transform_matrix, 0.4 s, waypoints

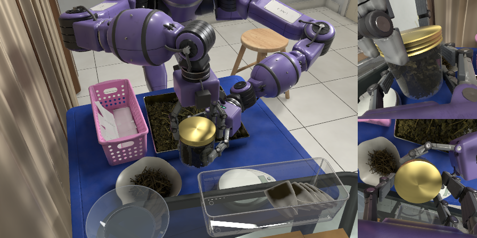R 715 -133 184, 0 1 -100, 1 100 1, 94. L 716 -134 119, 57 -81 -13, -82 -58 0, 93. Camera 1301 -328 732, -75 19 -64, 28 96 -4
right matrix: -1.000 0.012 -0.003 0.715 0.012 1.000 0.008 -0.133 0.003 0.008 -1.000 0.184; gripper: 0.094
left matrix: 0.076 -0.818 0.570 0.716 -0.107 -0.575 -0.811 -0.134 0.991 0.001 -0.131 0.119; gripper: 0.093

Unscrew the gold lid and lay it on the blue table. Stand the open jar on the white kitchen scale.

right matrix: -0.655 -0.756 0.002 0.716 -0.756 0.655 0.006 -0.133 -0.006 0.002 -1.000 0.185; gripper: 0.084
left matrix: 0.081 -0.819 0.568 0.717 -0.111 -0.574 -0.812 -0.134 0.991 0.003 -0.137 0.119; gripper: 0.084
